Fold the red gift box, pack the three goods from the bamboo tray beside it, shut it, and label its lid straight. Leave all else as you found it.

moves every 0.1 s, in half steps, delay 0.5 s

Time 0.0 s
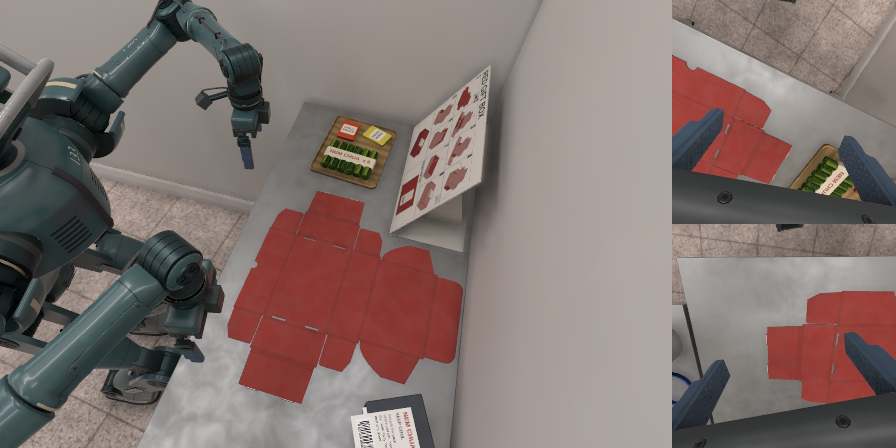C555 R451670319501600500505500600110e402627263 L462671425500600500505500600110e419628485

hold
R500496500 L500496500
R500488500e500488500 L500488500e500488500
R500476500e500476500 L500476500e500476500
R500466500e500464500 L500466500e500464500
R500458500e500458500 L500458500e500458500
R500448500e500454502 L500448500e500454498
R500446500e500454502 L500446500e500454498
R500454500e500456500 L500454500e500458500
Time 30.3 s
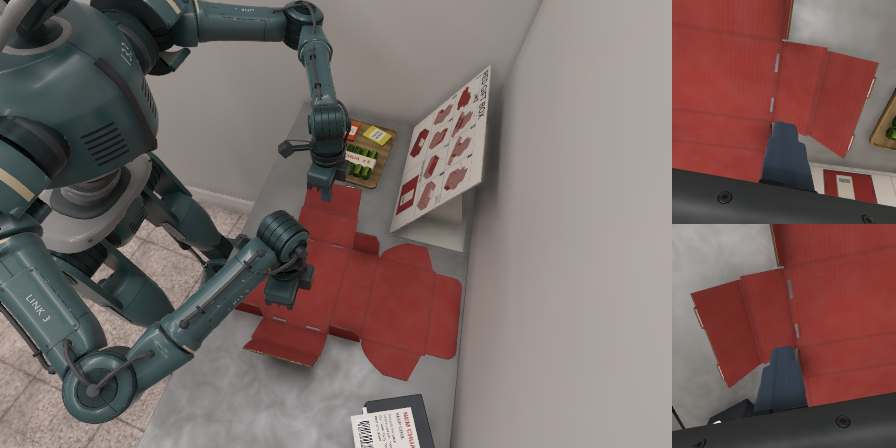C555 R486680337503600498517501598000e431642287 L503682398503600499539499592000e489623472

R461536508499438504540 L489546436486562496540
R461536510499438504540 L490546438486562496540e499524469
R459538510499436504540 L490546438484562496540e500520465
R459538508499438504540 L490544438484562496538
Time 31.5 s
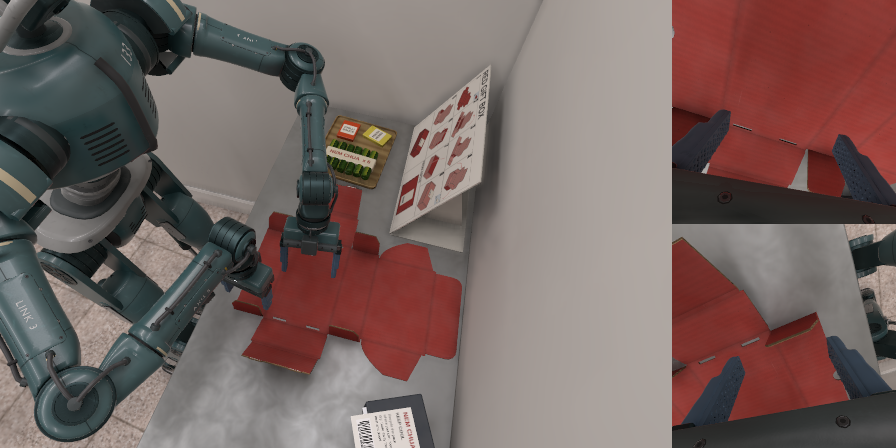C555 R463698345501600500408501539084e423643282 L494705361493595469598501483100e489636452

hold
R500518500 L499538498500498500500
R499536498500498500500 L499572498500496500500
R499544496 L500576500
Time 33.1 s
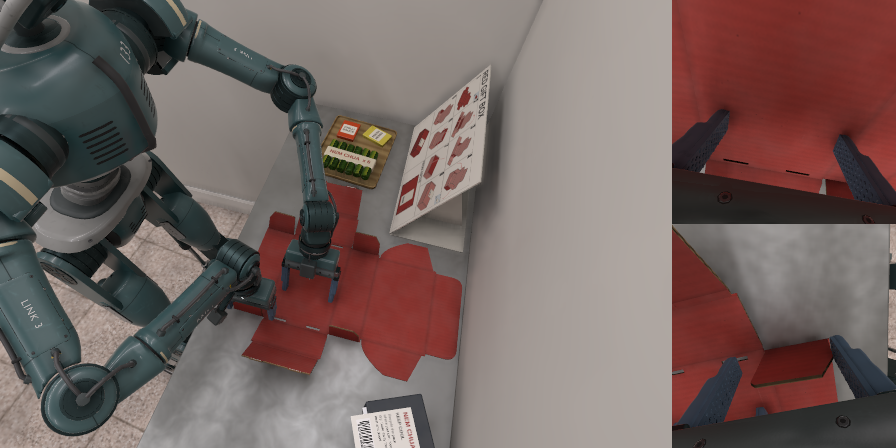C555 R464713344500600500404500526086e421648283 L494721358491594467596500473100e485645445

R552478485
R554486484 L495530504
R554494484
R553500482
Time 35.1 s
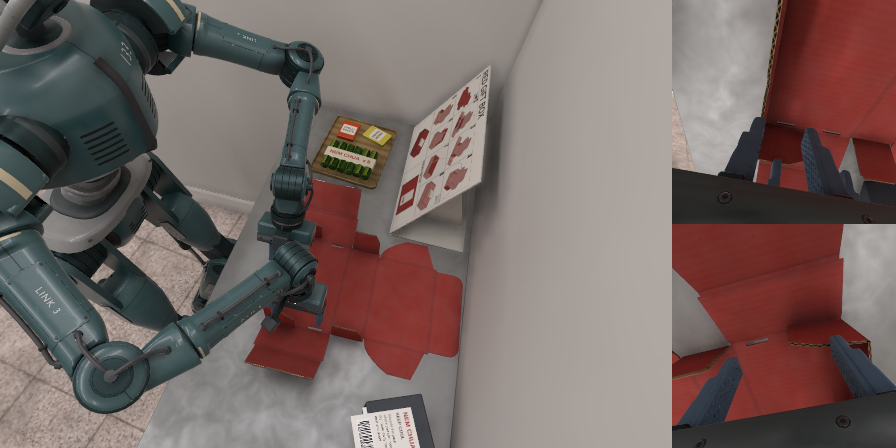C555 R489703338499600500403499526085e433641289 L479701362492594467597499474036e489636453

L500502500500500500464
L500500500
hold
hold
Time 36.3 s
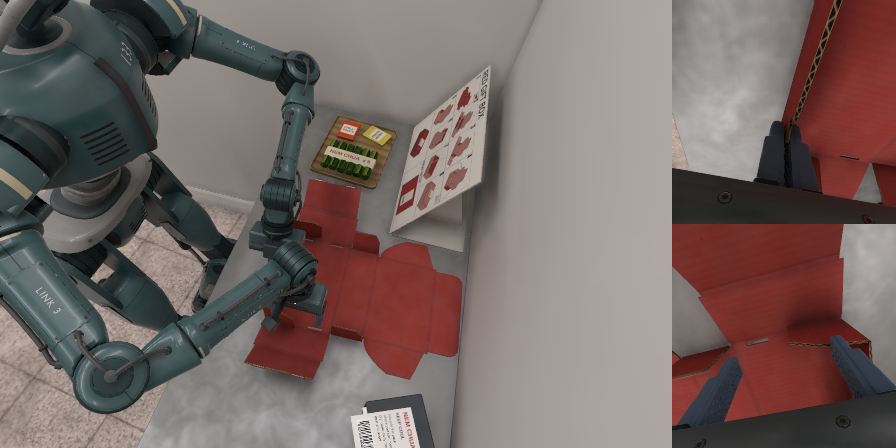C555 R489703338499600500404499526085e433641289 L476711363492594466597499475003e486642454

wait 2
R531490491499496498500 L496510499
R562476484499494498500 L496516499
R585480479 L498518501
R589498478
R593512476
R586526481
R555554488
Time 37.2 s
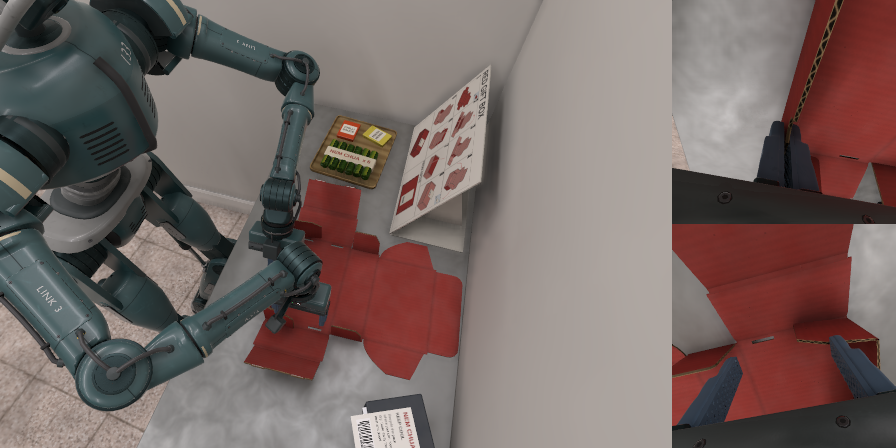C555 R493702336500600500403500525084e434641290 L475711363492594466597499475003e486642454

R519576494
R494562500
R482524503
R479496506
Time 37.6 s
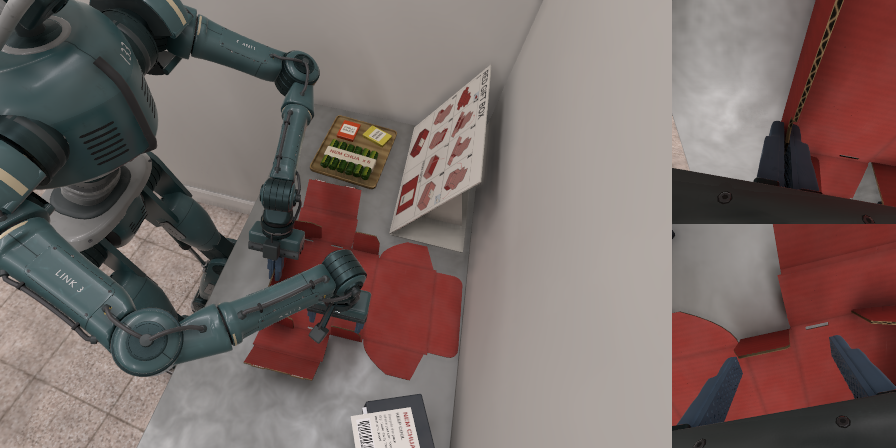C555 R512702332499600500403499524084e443638299 L475711363492594466597499475003e486642454

R478488504
R478482504
R475480506e490488472
R469478507
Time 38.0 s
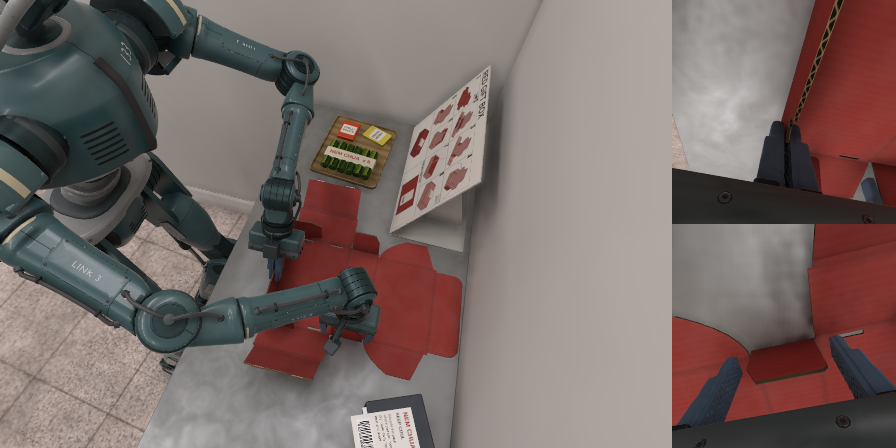C555 R515713331500600500403500524084e446642308 L475711363492594466597499475003e486642454

R463478509
R457480511
R453484512
R452492512
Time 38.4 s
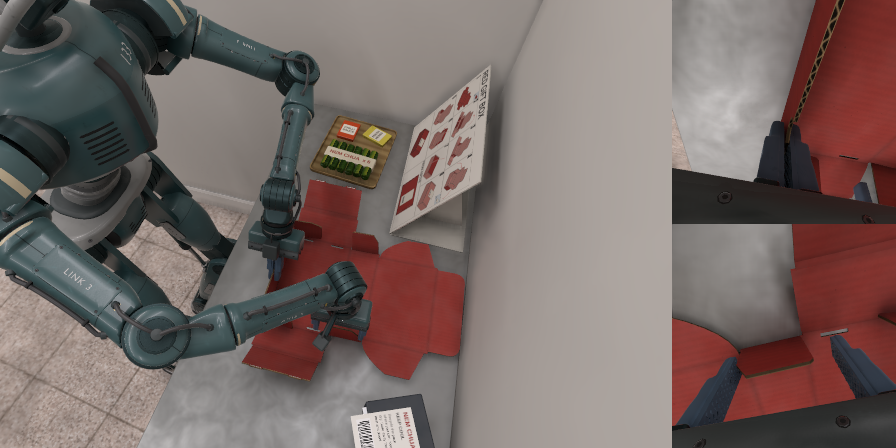C555 R511710332502600500403501524086e443642303 L475711363492594466597499474003e486642454

R450498513
R447506512
R445512512
R449518511
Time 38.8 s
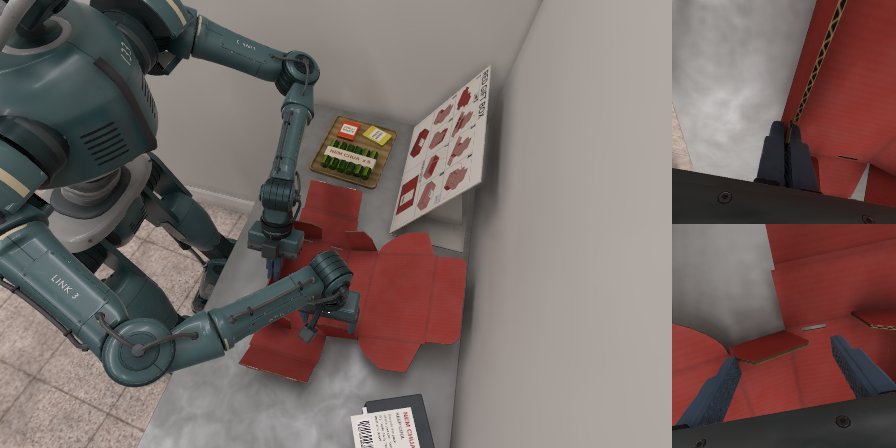C555 R505704334503600500403503524086e440640296 L475711363491594466596499473003e486643454

R455524509502500508475
R468524505
R486520502
R496516501
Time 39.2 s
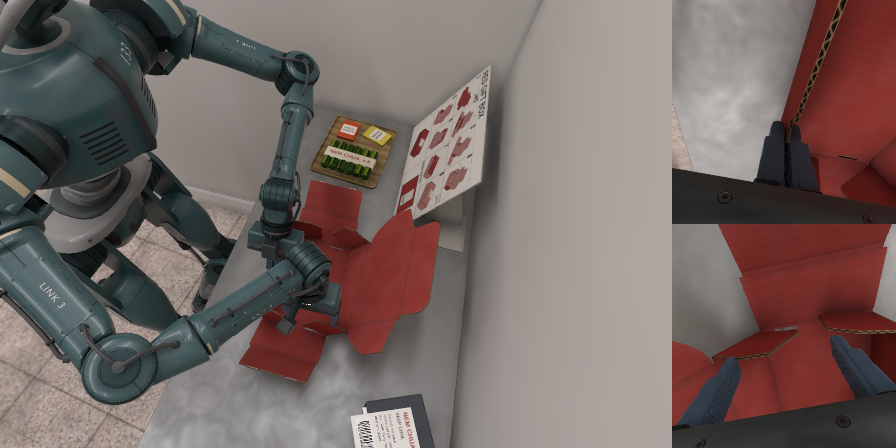C555 R496701336503600500403503524085e436640291 L475711363491594466596499473003e486643454

hold
hold
L502502499500500500500
hold
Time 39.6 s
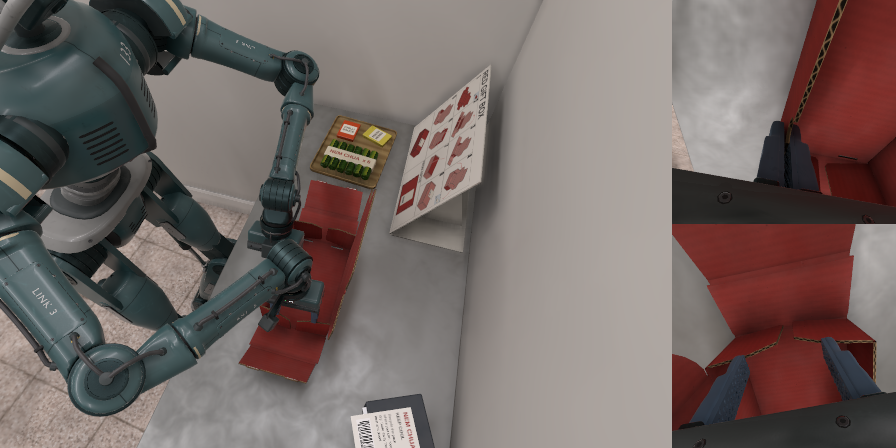C555 R489703338502600500403502523065e432641288 L475711363491594466596499473003e486643454

hold
hold
hold
L502502499500500500523
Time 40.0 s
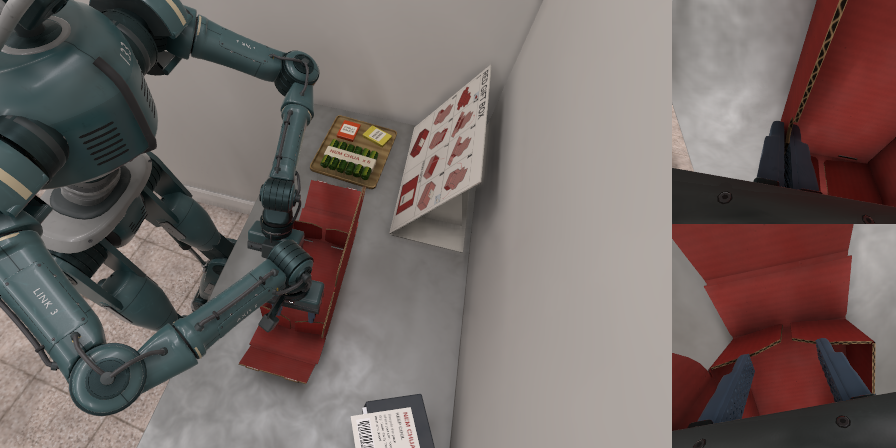C555 R489703338501600500403501524060e432642288 L475711363491594466596499473003e486643454

hold
hold
hold
hold
hold
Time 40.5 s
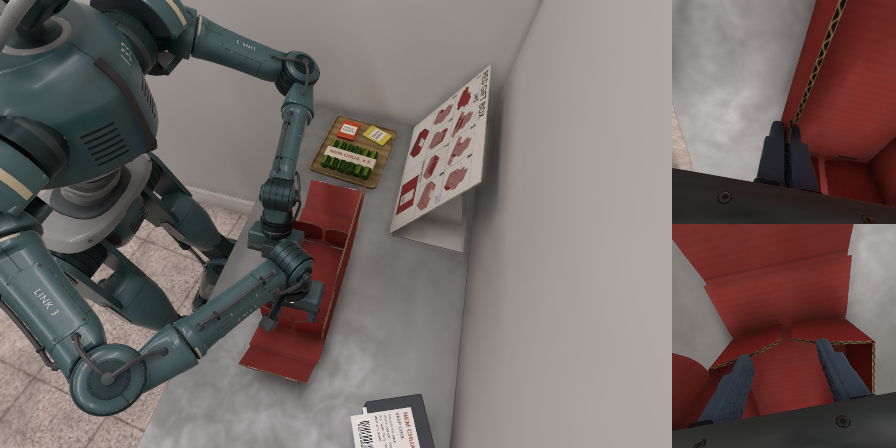C555 R489703338501600500403501524060e432642288 L475711363491594466596499473003e486643454

L500480500502498501500
L500446500
L512426513500488500500
L532432538498468499500
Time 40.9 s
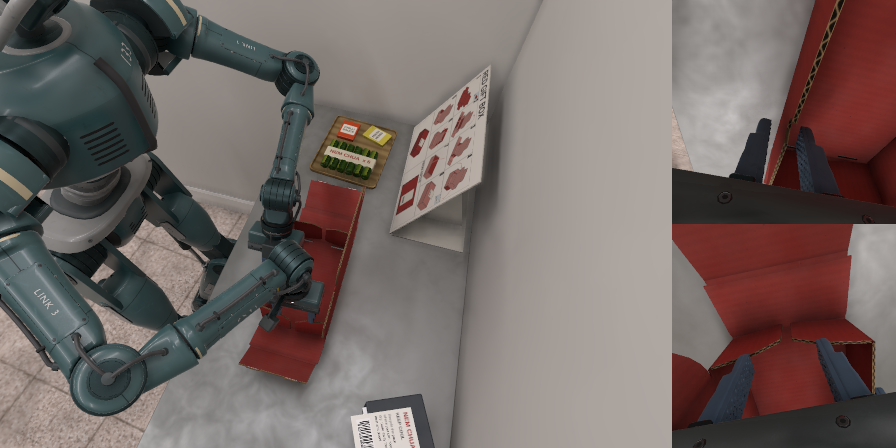C555 R489703338501600500403501524060e432642288 L475711363491594466596499473026e486643454

L549450560495448497500
L559464572493438496500
L563474577493434496500
L563476579493432496500e478486580
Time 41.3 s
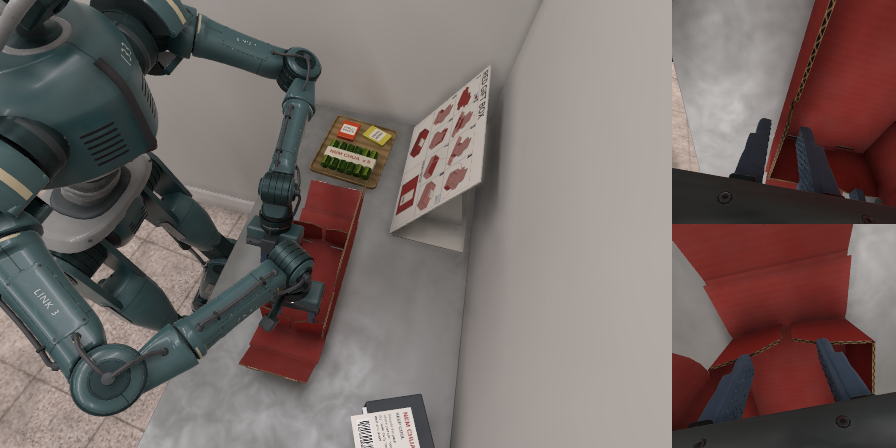C555 R489703338501600500403501524060e432642288 L475704363492594467597499474026e487640454

L562482582493434498474
L564486589493434496500
L562498594495436497500
L559506599495438497500
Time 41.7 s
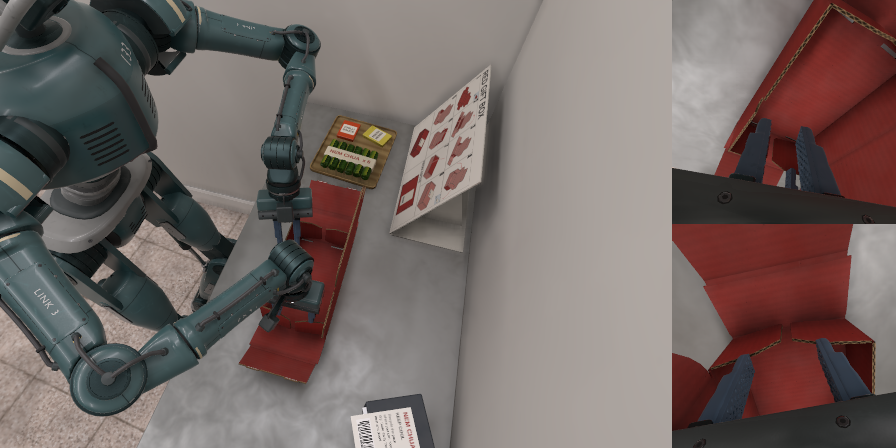C555 R489703338501600500403501524060e432642288 L485693376508592463599497513026e487636468

L559512599493440496500
L557514600493442496500e459488558
L556514602495442497500e462486549
L556516602495442497500e466488539
